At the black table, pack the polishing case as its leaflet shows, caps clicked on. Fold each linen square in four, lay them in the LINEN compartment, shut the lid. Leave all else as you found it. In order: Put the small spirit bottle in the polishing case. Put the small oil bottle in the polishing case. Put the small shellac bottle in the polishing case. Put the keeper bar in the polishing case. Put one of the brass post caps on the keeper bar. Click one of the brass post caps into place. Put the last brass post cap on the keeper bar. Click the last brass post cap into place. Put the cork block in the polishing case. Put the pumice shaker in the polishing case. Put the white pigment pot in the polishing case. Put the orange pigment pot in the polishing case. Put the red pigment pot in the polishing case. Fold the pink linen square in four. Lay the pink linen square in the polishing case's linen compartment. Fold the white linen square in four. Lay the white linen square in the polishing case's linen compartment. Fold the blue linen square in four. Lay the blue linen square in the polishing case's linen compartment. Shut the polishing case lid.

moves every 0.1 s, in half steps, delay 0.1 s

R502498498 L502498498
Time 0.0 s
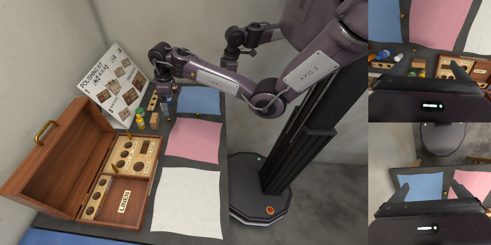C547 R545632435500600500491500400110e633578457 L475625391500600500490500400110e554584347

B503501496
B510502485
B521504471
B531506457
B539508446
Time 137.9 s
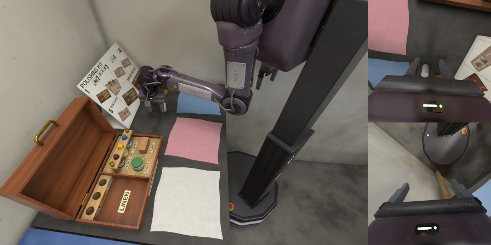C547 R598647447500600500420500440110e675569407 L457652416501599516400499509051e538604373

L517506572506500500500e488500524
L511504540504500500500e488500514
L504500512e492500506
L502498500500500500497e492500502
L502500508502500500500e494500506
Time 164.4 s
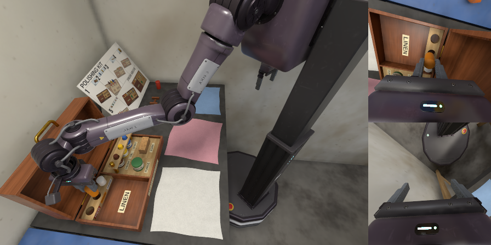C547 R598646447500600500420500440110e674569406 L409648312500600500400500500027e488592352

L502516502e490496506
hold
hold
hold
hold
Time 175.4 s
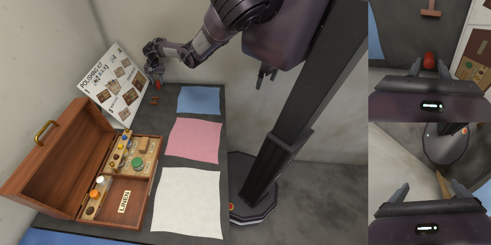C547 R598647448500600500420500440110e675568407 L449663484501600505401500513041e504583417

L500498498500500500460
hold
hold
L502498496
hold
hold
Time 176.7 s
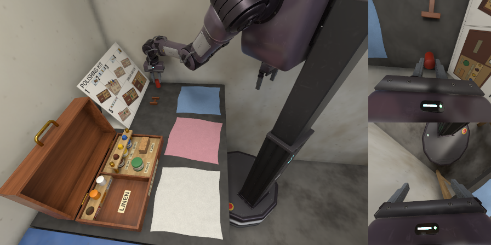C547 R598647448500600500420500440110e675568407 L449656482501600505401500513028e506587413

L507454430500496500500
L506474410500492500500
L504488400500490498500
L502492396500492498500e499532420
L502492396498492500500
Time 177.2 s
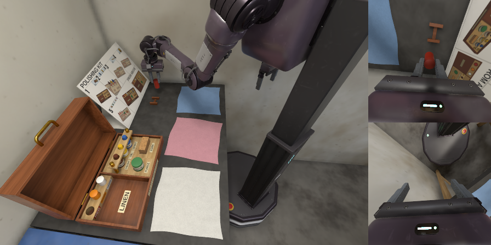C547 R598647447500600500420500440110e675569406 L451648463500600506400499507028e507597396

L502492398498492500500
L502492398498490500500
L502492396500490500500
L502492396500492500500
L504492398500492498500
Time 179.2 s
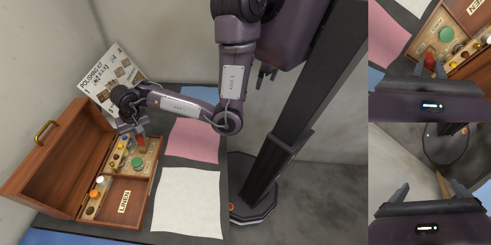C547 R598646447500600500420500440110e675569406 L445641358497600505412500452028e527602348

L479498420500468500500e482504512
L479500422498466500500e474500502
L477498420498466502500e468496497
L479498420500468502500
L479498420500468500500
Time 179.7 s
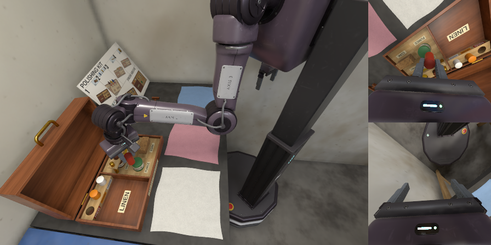C547 R598646447500600500420500440110e675569406 L438641334496600504434500425028e518602349

L479498420498466500500
L479498420498466500500
L477498422498468500500
L471498425498468500500
L457502435500468500500
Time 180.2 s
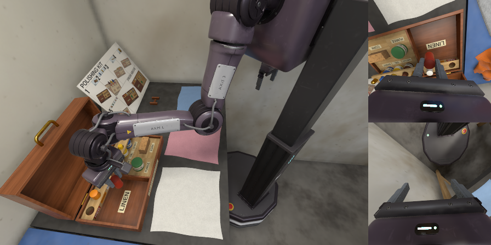C547 R598646447500600500420500440110e675569406 L432641314495600502458500409028e508600347

L443506447500470502500
L423512461498474500500
L411516472498476500500e388434516
L426522479498480502500e408436514
L452526489498486502500e442452507
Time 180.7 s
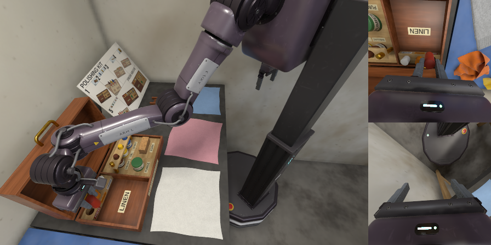C547 R598646447500600500420500440110e674569406 L414645300495600501484501401028e483588349

L478528496
L494524500498498502500
L502514500
hold
hold
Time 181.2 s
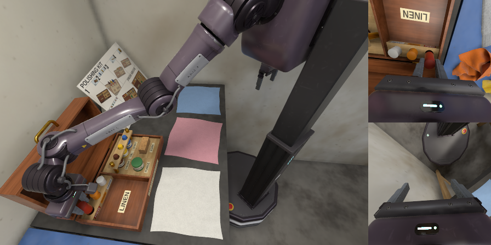C547 R598646447500600500420500440110e674569406 L407652299494600500491500400028e475581351

hold
hold
hold
L504496502
hold
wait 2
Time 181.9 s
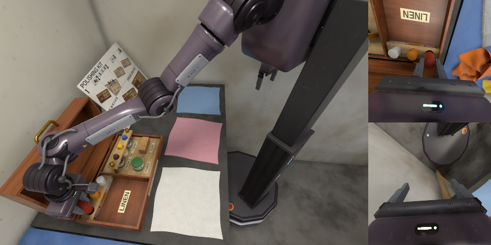C547 R598646447500600500420500440110e674569406 L407652299494600500491500400028e475581351

L502500500
L502504500
L502506500
L502506500
L502504500
L502504500
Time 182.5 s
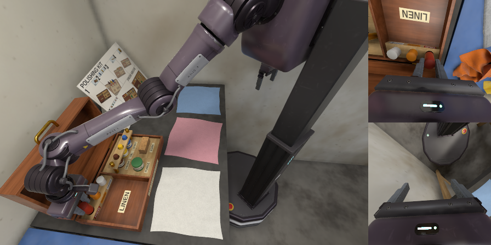C547 R598646447500600500420500440110e674569406 L407654299494600500491500400028e475581351

L502506500
L504506502
L504506502
L502506500
L502506500
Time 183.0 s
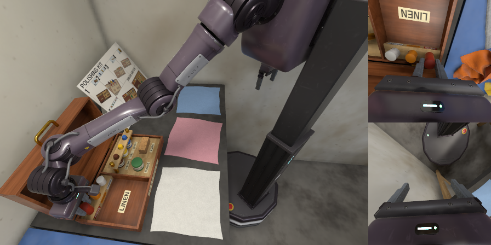C547 R598646447500600500420500440110e674569406 L407656299494600500491500400028e475581351

L502504500
L504506500
L502506500
L502506500
L502506500
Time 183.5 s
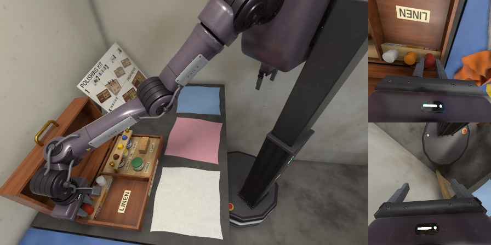C547 R598646447500600500420500440110e674569406 L407658299494600500491500400028e474581351

L504506500
L504506500
L504506500
L502506500
hold
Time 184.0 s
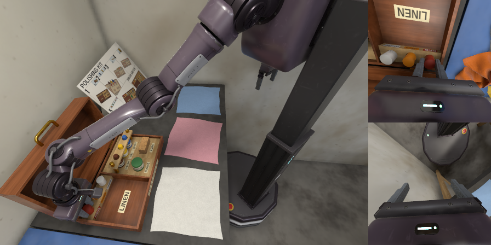C547 R598646447500600500420500440110e674569406 L407660299494600500491500400028e474580351

L502498500
hold
hold
hold
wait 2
L504496502500500500510
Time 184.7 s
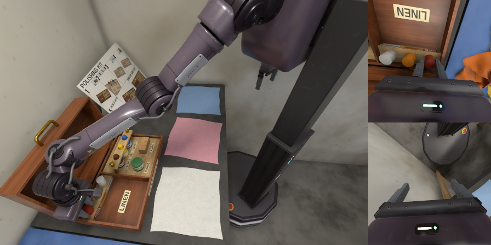C547 R598646447500600500420500440110e674569406 L407660299494600500491500400028e474580350

hold
hold
hold
hold
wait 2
L502478500
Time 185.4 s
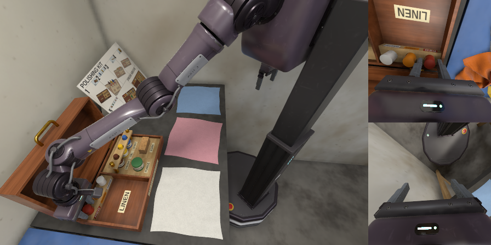C547 R598646447500600500420500440110e674569406 L407660299494600500491500400038e474580351

L504456500
L512448506500506500500
L520452514500512498503
L534466525500520498500
L549478535500528498504
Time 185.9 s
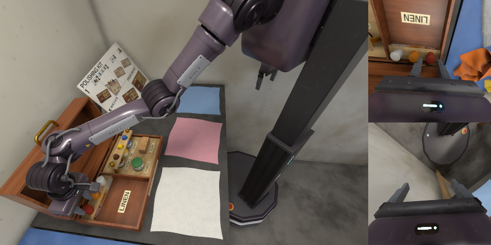C547 R598646447500600500420500440110e674569406 L409651300495600500486499401038e478584352

L555488541500532498500
L553490539500532498506
L553492539500532498500
L553494537500532498500
L553494537500532496500
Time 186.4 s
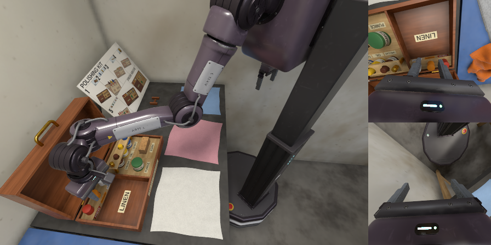C547 R598646447500600500420500440110e675569406 L424647312497600500456499410044e500598351

L553492537500530496504
L553492537500530498500e562514487
L551492537500530498500
L547492535500528498500
L541494529500524498500
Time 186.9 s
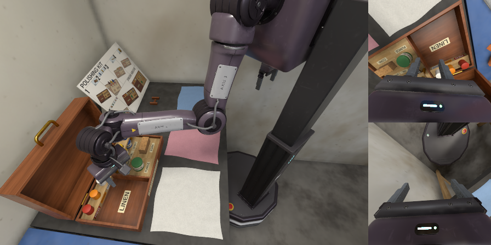C547 R598646447500600500420500440110e675569407 L437645322499600500432499427048e517602348

L530496521500518498500
L520496514500512500503
L512498508500506500500
hold
hold
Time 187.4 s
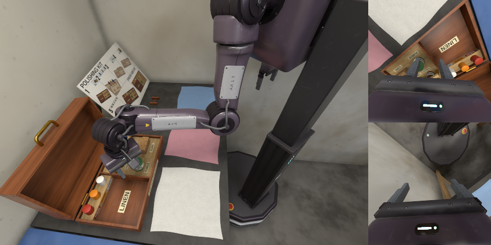C547 R598646447500600500420500440110e675569407 L443644326500600500423500436051e523602348

L500498500
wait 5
L502500502
hold
hold
hold
L500498502
B500500501
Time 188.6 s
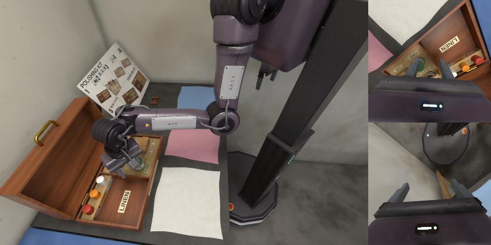C547 R598646447500600500420500440110e675569407 L443644326500600500423500436051e522603349

L498498506500502500500 B500500502
L498498508 B499500504
L496498512500502500500 B499500505
L496498514500502500500 B499500506
L494500516500504500500 B499501507
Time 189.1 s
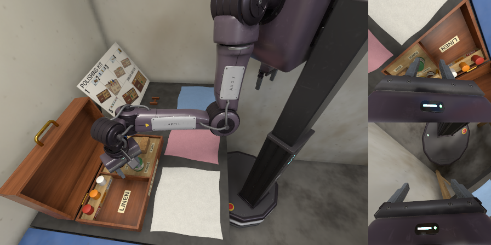C547 R597646447500600500420500439110e675569407 L443644327500600500423500436051e523602348

L494500520 B499501509
L492498522500504500500 B499500510
L490498524500504500500 B499500510
L490498526500504502500 B498501511
L491498528500506502500 B498501513
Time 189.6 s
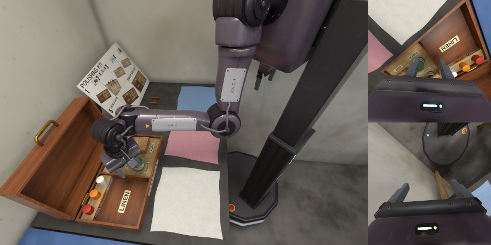C547 R595646447500600500423500436110e674569410 L443644327500600500423500436051e523603345

L489498532500506500500 B498500514
L487498534500506500500e488496496 B498500515
L487498536500506500500 B498501516
L487498538500506500500 B497501517
L485500540502508500500 B497501517
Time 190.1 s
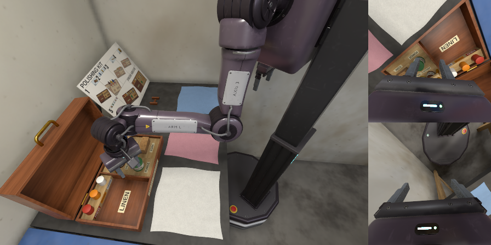C547 R593646447500600500426500433110e673569414 L443644327500600499423500436051e524602341

L485498540500508500500 B497501518
L485498542500508500500 B498501519
L483498546500508502500 B497500520
L483498548500508502500 B497500521
L483498550500508500500 B497501521
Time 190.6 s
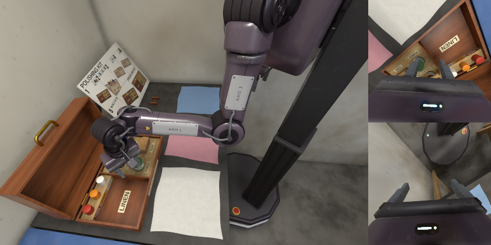C547 R589646446500600500431500427110e672569418 L443644327500600500423500436051e525602338

L483498550502508500500 B497501522
L481498550502510500500 B497501523
L481498550500510500500e480498504 B497501523
L479498552500510500500e478498504 B497501523
L481498552500510500500e480500508 B496501523
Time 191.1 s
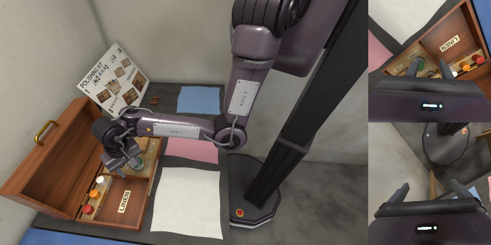C547 R585646444500600500438500422110e670569424 L443644327500600500423500436051e525602333

L481498554500510500500e480500512 B496501524
L481498554500510502500e480500514 B496501524
L479498554500510502500 B497501525
L479498556502510500500 B497501525
L479498556502510500500 B497501525
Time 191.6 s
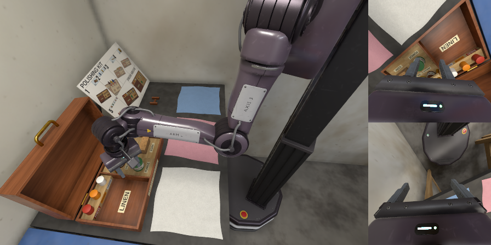C547 R581647442500600500445500416110e667569430 L443644327500600499423500437051e526602329

L481498556500508500500 B496501524
L481496554500510500500 B496501524
L481498554500510502500 B496501524
L481498554500510502500 B497501525
L479498554500510500500 B497501524
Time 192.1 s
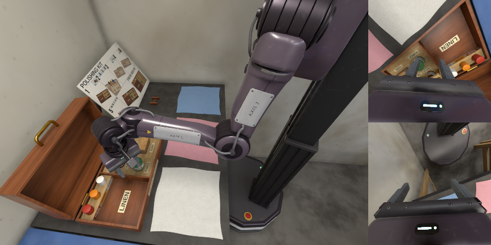C547 R576647440500600500453500412110e663569436 L443644327500600500423500437051e526602326

L479498554500510500500 B497501524
L479498554502508500500 B496501523
L481498552502508500500 B496500523
L483498550500510502500 B497500522
L485498548500510502500 B497501522
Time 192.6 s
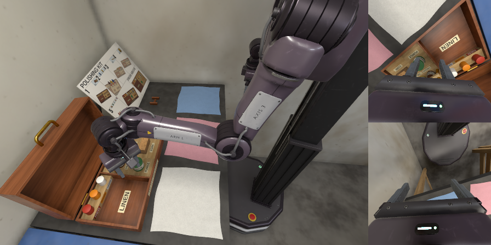C547 R572647437500600500462500407110e659569443 L443644327501600500423500436051e527600325

L481498548500508500500 B497501521
L481500546500508500500 B497501521
L483498546500508500500 B497501520
L485498544500508500500 B497501520
L487496540500508502500 B497501519
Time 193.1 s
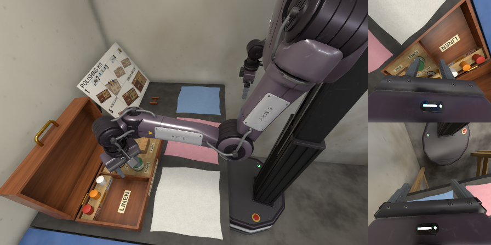C547 R569647435500600500469500405110e655569446 L442645327501600500423500437051e527599324

L487498540500506502500 B498501518
L487498538500506500500 B498500516
L487498534502506500500 B498500515
L487498534502506500500 B498501515
L489498532500506500500 B498501514
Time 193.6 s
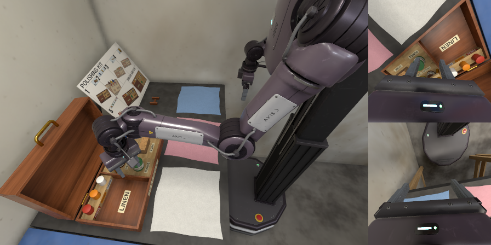C547 R567647433500600500476500403110e652569450 L442644327500600500423500436051e528598324

L490498526500506500500 B498500513
L492498524500506500500 B498500512
L492498524500504502500 B498501511
L492498522500502502500 B498501510
L494498518500502500500 B499500509
